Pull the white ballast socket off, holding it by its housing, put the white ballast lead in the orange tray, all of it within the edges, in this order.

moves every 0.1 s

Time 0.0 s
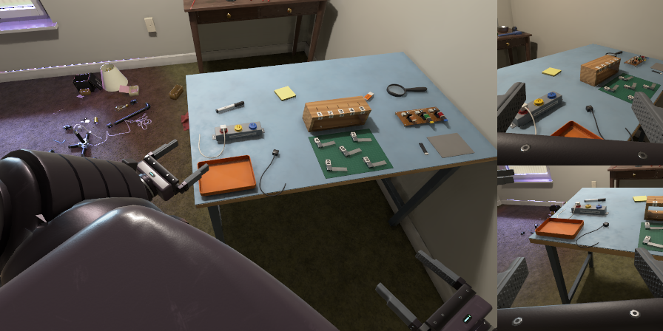C553 R574636287448523582584502553110e601583162 L462635360565507575575503434110e419598237

R499499499 L499500499
L500501502499499500500
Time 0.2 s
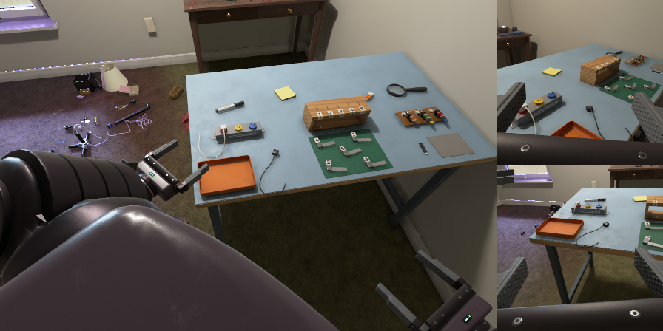C553 R574636287448523582584502553110e601583162 L462635360565507575575503434110e419598237

L501503506498497500492
L503505513496494501500
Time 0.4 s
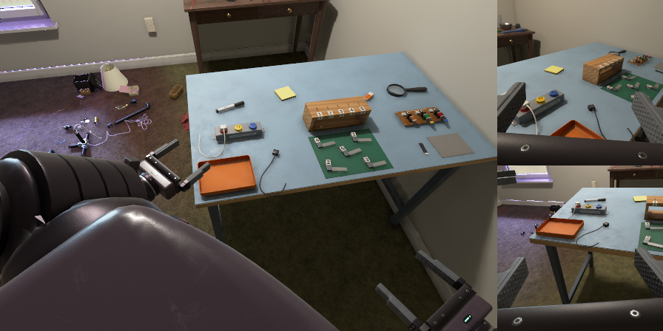C553 R574636287448523582584502553110e601583162 L463636362563509577577501437110e420599237

L505508520494491502484
L507511525492489502500
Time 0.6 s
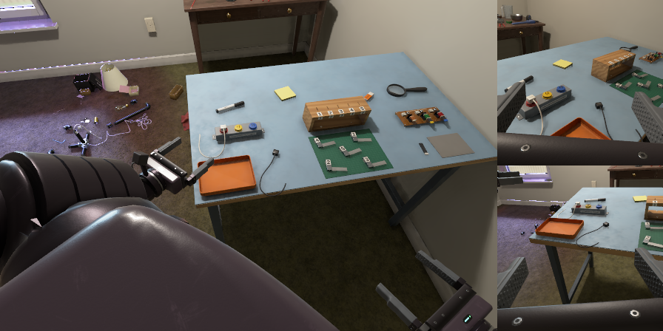C553 R574636287448523582585502553110e601583162 L464638367557514581582500443103e422601238

L507514528490487502476
L507514530490486502500
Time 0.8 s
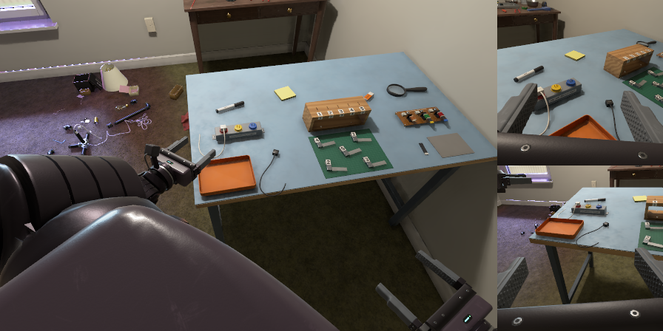C553 R574636287448523582585502553110e601583162 L466642374548521585587497451086e425606241

L507514530490486502492
L507515530490486503500e525522519
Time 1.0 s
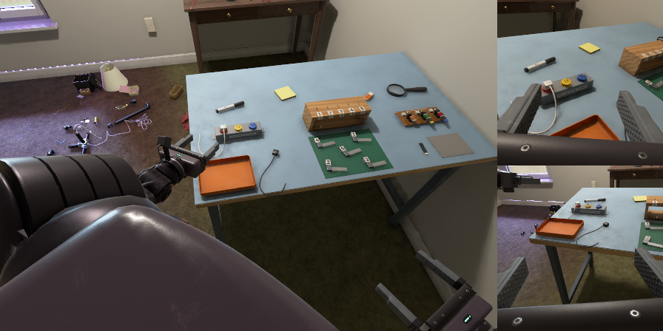C553 R574636287448523582584502553110e601583162 L467645381539529588592495461078e429610245

L507515530490486503492e523520523
L507514529489485502500e512515529
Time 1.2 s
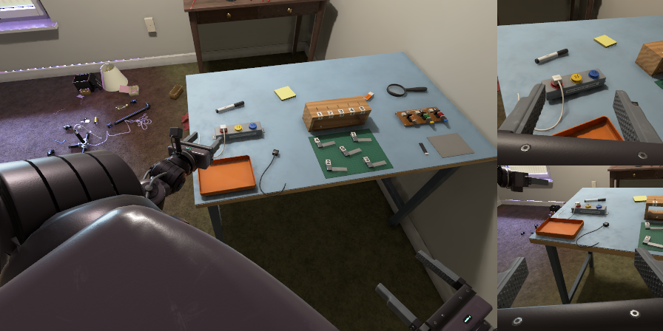C553 R574636287448523582585502553110e601583162 L469649388528536589596494472070e435615250

L507514529489485502493e503511534
L507515529490486503500e502510540
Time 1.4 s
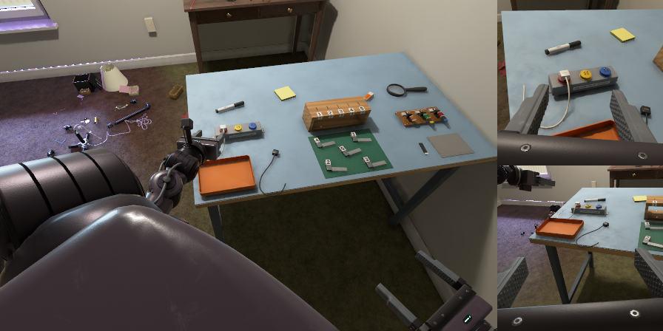C553 R574636287448523582585502553110e601583162 L471652394518544588598494483063e435617257

L506516529490486503492e503508544
L505516528490486502500e504505548
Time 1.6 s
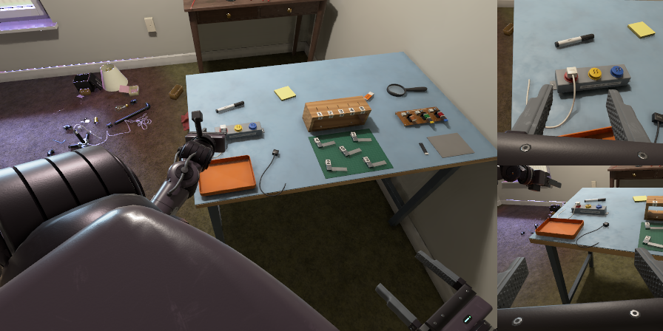C553 R574636287448523582585502553110e601583161 L473656401508551586600495494055e436619267

L505517527490486502492e505502551
L504518526490486503500e508499552
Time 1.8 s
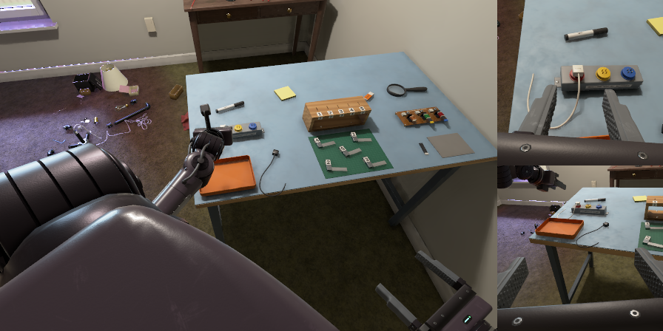C553 R574636287448523582585502553110e601583161 L474660407498557582600496505047e437619278

L502518525490486503500e511496552
L501521527492489502500e516495546
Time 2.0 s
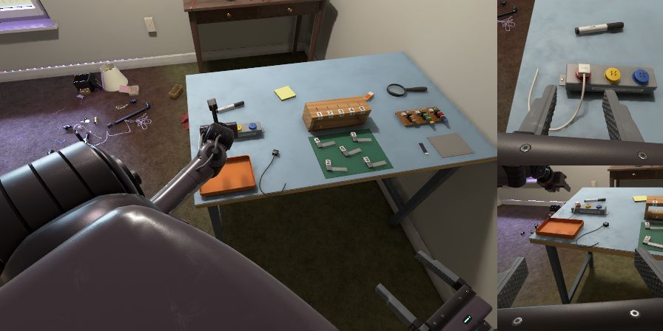C553 R574636287448523582585502553110e601583161 L474664413488563577599499516047e439619289

L501525532496494501500
L500528532
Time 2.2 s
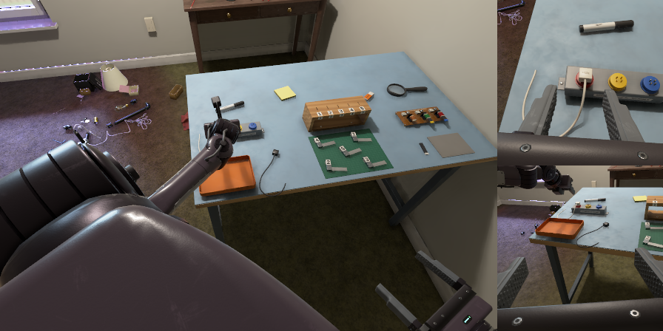C553 R574636287448523582584502553110e600583161 L474670420485564575598500519047e444618297

L499527529
L499523521
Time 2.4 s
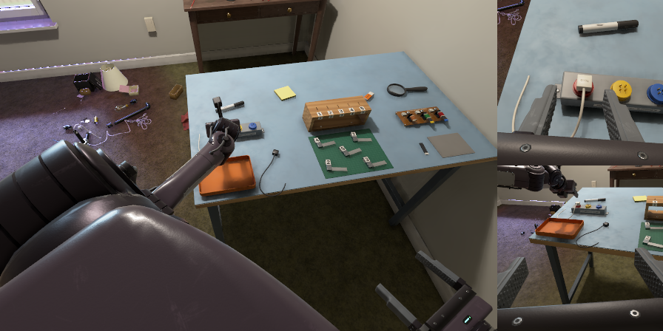C553 R574636287448523582585502553110e600583161 L474676427485564575598500519047e449616304

L499516513
L499509506
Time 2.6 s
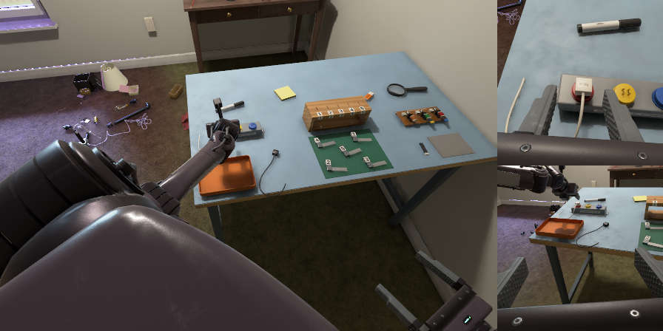C553 R574636286448523582585502553110e600583161 L473680429485564575598500519047e451615307

hold
hold
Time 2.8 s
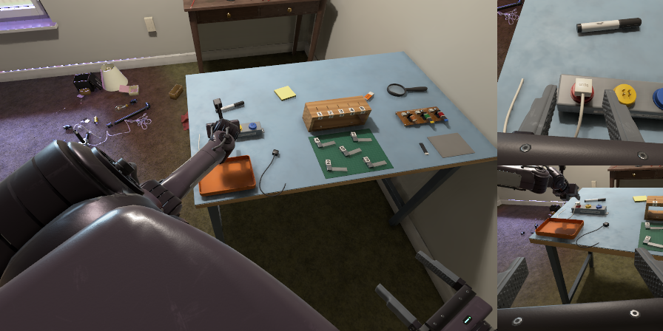C553 R574636287448523582584502553110e600583161 L473680429486564575598500519047e452615308

L500499499
hold
hold
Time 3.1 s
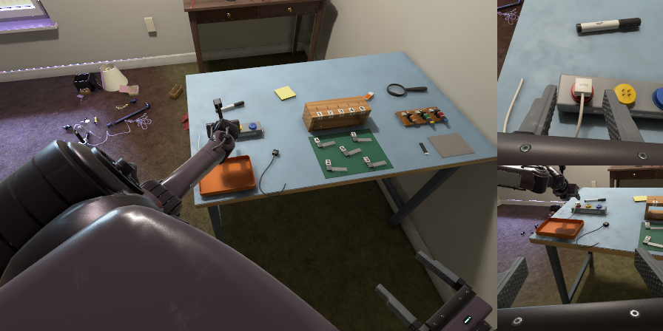C553 R574636287448523582584502553110e600583161 L474680430486564575598500519047e452615308

hold
hold
L499498498
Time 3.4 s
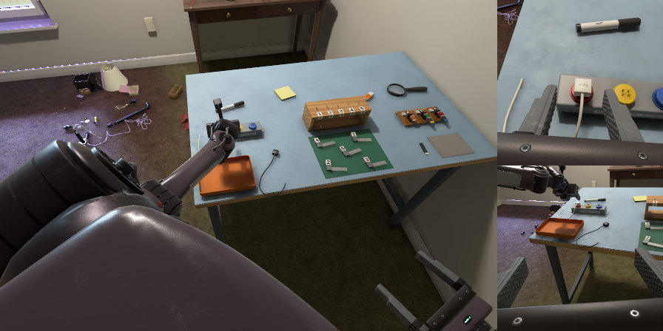C553 R574636287448523582584502553110e600583161 L474680430486564575598500519047e452615308

hold
hold
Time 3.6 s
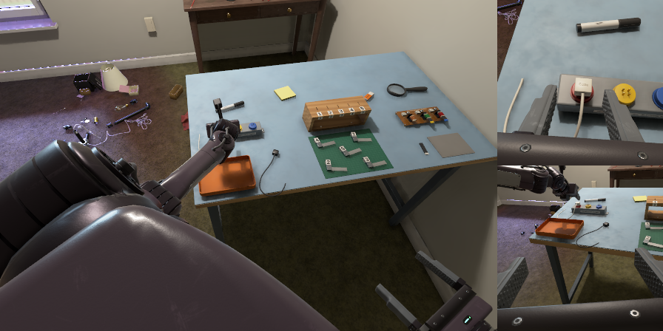C553 R574636287448523582584502553110e600583161 L474680429486564575598500519047e452615308

hold
L500503503
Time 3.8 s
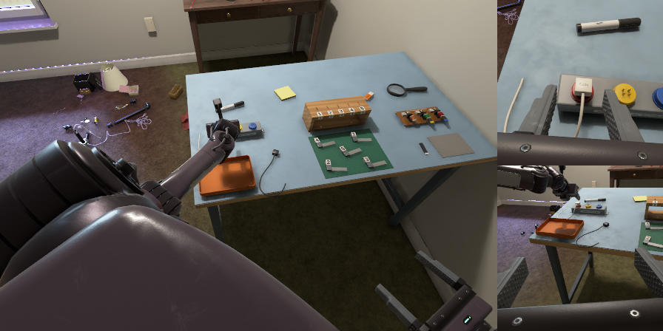C553 R574636287448523582584502553110e600583161 L473680430486564575598500519047e452615308

L500507507
L500511511
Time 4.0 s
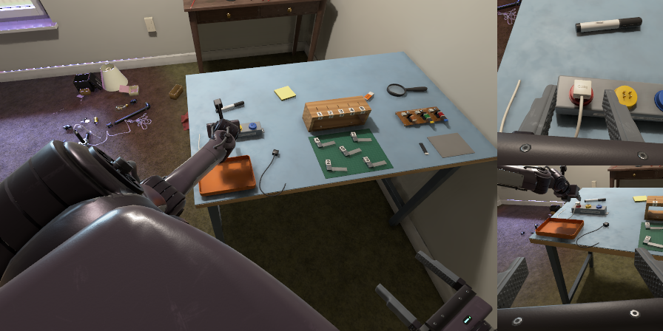C553 R574636287448523582584502553110e601583161 L474683432486564575598500519047e454614310

L500514513500500500494
L500512511
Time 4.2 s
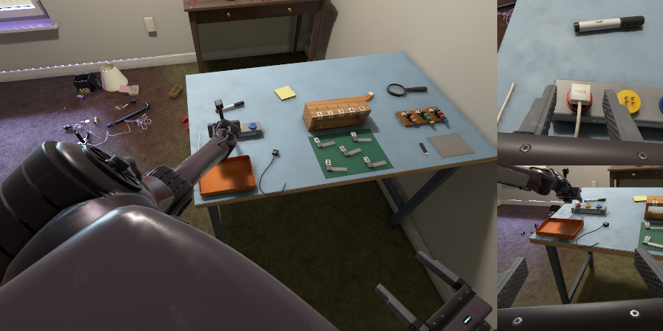C553 R574636287448523582585502553110e600583161 L474686435486564575598500519047e458611315

L499509508500500500489
L498507506
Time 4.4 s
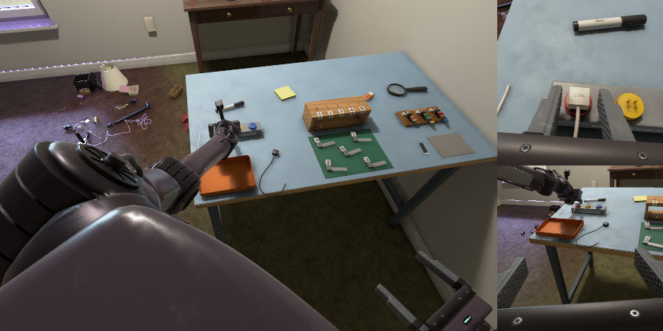C553 R574636286448523582584502553110e600583161 L473688437486564575598500519036e461609318

L498505505
L499502502
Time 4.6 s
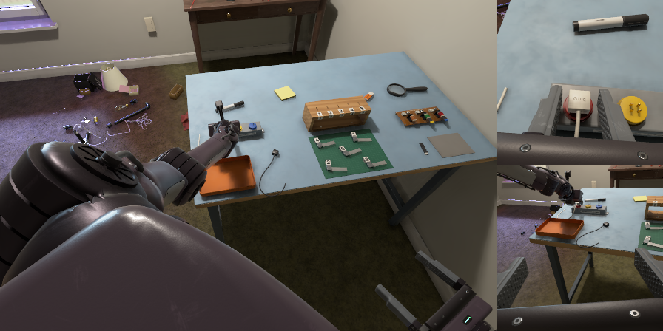C553 R574636286448523582584502553110e600583161 L473690438486564575598500519036e464606322

R500500499
hold
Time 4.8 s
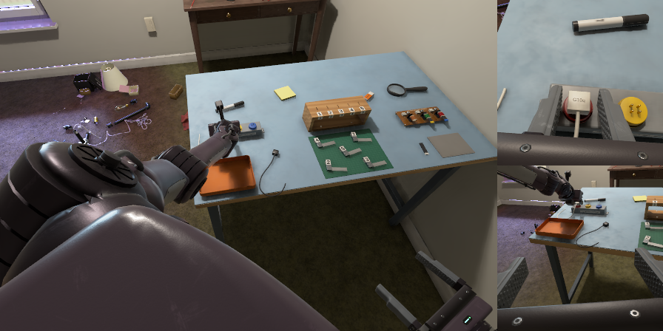C553 R574636286448523582585502553110e600583161 L473690438486564575598500519036e465605322

L499498497500500500464
hold
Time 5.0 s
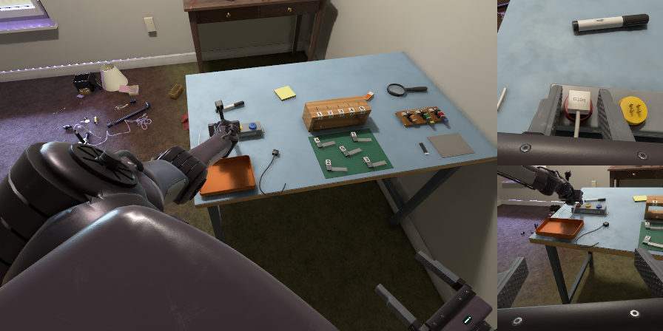C553 R574636286448523582584502553110e600583161 L473690438486564575598500519036e465606322

L499499498
hold
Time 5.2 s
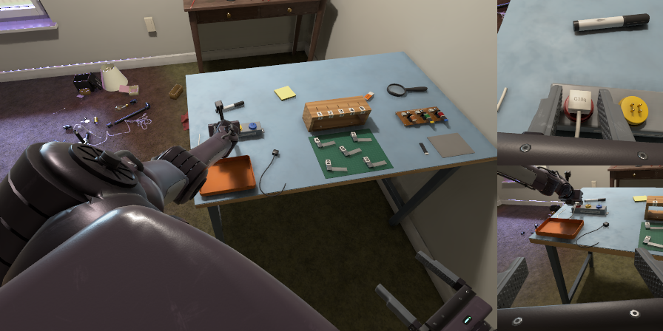C553 R574636287448523582584502553110e600583161 L473690438486564575598500519029e465606322

hold
hold
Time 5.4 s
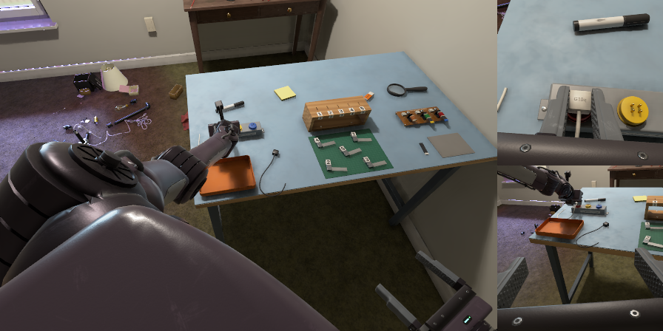C553 R574636287448523582584502553110e600583161 L473690438486564575598500519021e465606322

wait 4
L500498497
hold
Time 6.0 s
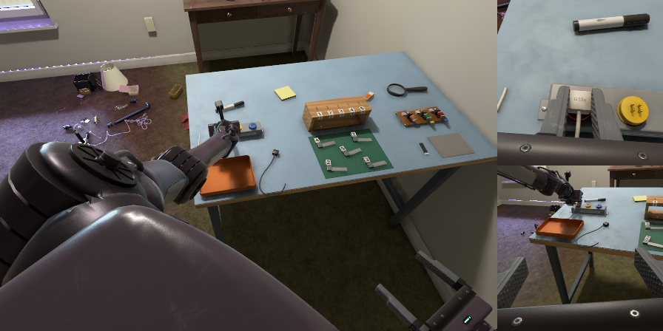C553 R574636286448523582584502553110e600583161 L473690438486564575598500519021e465606322

hold
hold
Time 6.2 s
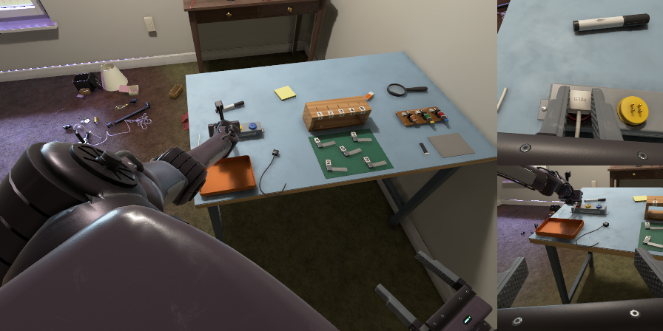C553 R574636286448523582584502553110e600583160 L473690438486564575598500519021e465606322

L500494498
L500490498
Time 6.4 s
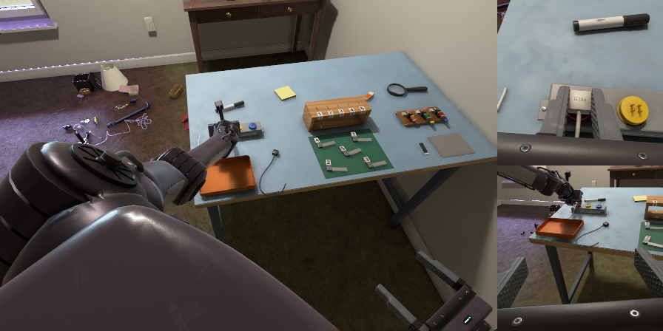C554 R574636286448523582584502553110e600583160 L473690438486565575598500519021e464606321

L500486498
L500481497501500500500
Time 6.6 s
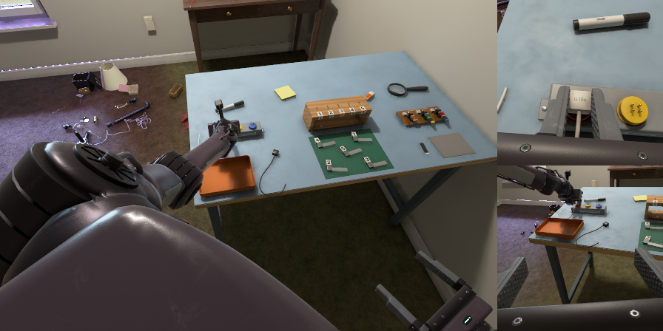C554 R574636286448523582584502553110e600583159 L473689437486566574598500519021e462607318

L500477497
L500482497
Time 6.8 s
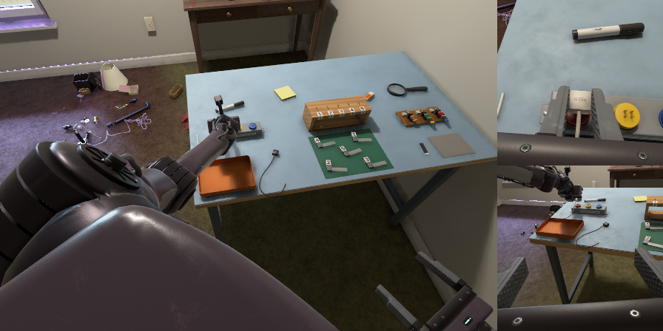C553 R574636286448523582584502553110e600583160 L473684438486565575598500519022e459609318

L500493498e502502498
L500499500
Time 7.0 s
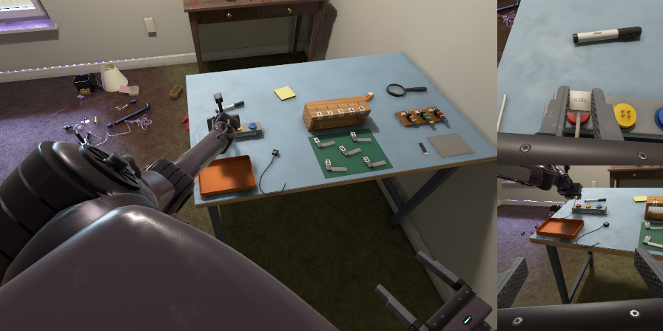C553 R574636287448523582584502553110e601583162 L473682438486565575598500519022e459610318

hold
L499499499
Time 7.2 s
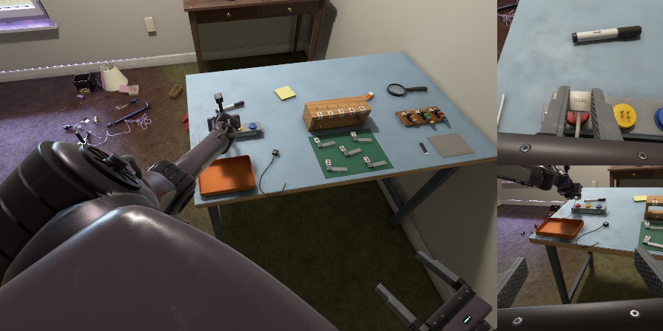C553 R574636287448523582584502553110e600583161 L473682438486565575598500519021e459610317

hold
L499497498
